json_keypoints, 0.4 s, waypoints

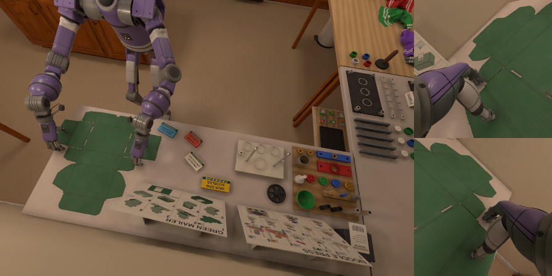R 682 -168 838, -7 -2 -100, 98 21 -8, 80, tips 15 -1 124, 21 95 125, 5 95 125, -12 95 122. L 685 251 838, -7 2 -100, -97 21 8, 80, tips 15 1 124, 21 -94 125, 3 -94 125, -12 -95 122. Base. Camera 987 593 1826, -42 -2 -91, -16 99 5
{"right": {"points": [690.8, -165.7, 957.5, 632.9, -178.5, 841.7, 730.9, -157.7, 834.0], "thumb": [15.2, -0.6, 124.4], "index": [21.0, 94.5, 125.0], "middle": [4.6, 95.1, 124.9], "ring": [-12.4, 94.8, 121.6]}, "left": {"points": [693.4, 249.1, 957.3, 636.1, 261.9, 841.4, 733.2, 241.0, 833.9], "thumb": [15.4, 0.7, 124.4], "index": [20.7, -94.1, 125.0], "middle": [3.2, -93.8, 124.8], "ring": [-12.4, -95.0, 121.6]}, "base": [0.0, 0.0, 0.000]}

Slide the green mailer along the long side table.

{"right": {"points": [649.3, -213.2, 957.4, 589.8, -226.0, 842.3, 688.1, -205.3, 833.4], "thumb": [15.2, -0.9, 124.4], "index": [21.0, 94.5, 124.8], "middle": [3.9, 94.2, 125.3], "ring": [-12.4, 94.7, 121.7]}, "left": {"points": [652.3, 201.6, 957.2, 592.9, 214.6, 842.2, 690.5, 193.2, 833.1], "thumb": [15.4, 0.9, 124.4], "index": [20.9, -94.0, 125.3], "middle": [4.1, -94.7, 125.3]}, "base": [0.0, -0.5, 0.000]}
